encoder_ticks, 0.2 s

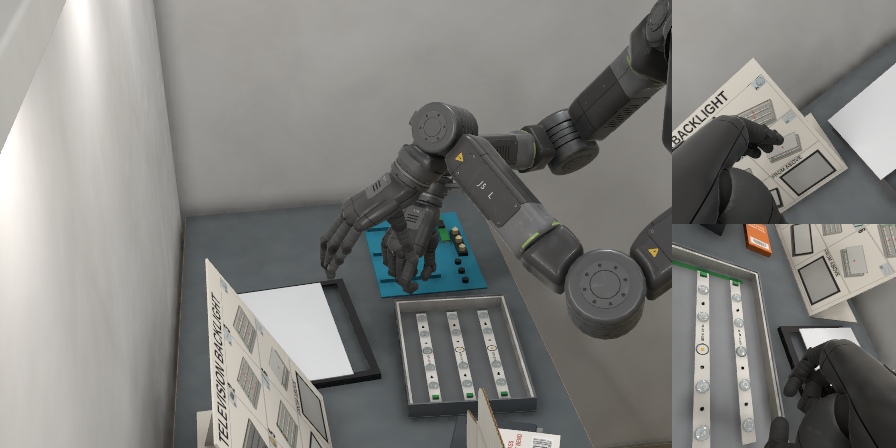R joints 25 30 -31 99 51 -71 -20, 457 -145 877, -2 -2 -100, 62 79 -3, 11, tips 18 29 106, 18 65 108, 7 44 74, -9 40 66, -21 39 59. L joints 58 15 -47 94 26 -97 47, 553 64 1053, 0 0 -100, -100 0 0, 96, tips 15 12 123, 21 -106 124, 4 -106 125, -13 -107 122, -28 -104 102. Torso joints 383. Base. Camera 685 1439 1827, -5 -89 -46, -99 9 -5
2338,2394,1697,3179,2629,1235,1824,11,18,29,106,18,65,108,7,44,74,-9,40,66,-21,39,59,2708,2220,1510,3114,2338,944,2581,96,15,12,123,21,-106,124,4,-106,125,-13,-107,122,-28,-104,102,383,0,0,2048

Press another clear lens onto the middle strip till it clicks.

2273,2416,1759,3232,2529,1242,1982,11,18,29,106,18,65,108,7,44,73,-10,40,66,-22,39,59,2708,2220,1510,3114,2338,944,2581,96,15,12,123,21,-106,124,4,-106,125,-13,-107,122,-28,-104,102,383,0,0,2048
